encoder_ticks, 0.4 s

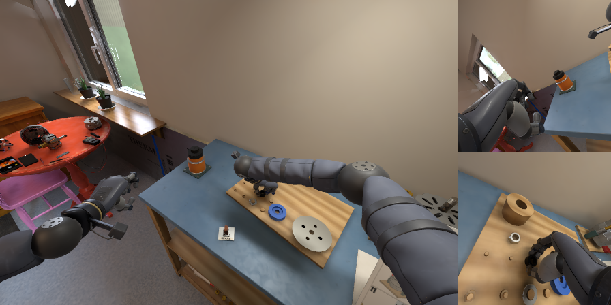R joints 79 21 -103 71 55 -92 127, 623 -198 29, 0 0 -100, 34 -94 0, 19, tips 15 29 124, 24 65 126, 6 63 125, -10 40 63, -21 39 57. L joints 63 75 -84 129 -4 -42 87, 539 243 177, 56 -12 -82, -80 18 -57, 16, tips 17 -25 106, 17 -68 108, 6 -44 74, -10 -40 66, -22 -39 60. Torso joints 753. Base. Camera 136 -9 618, 79 -8 -60, -10 -99 0
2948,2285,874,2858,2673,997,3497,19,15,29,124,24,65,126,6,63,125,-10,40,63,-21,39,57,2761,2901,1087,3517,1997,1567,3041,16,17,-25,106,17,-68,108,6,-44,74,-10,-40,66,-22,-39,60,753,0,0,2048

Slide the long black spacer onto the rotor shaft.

2948,2285,874,2858,2673,997,3497,4,16,42,121,23,58,124,6,57,123,-10,40,58,-21,39,53,2761,2901,1087,3517,1997,1567,3042,16,17,-25,107,17,-68,108,6,-44,73,-10,-40,66,-21,-39,60,753,0,0,2048
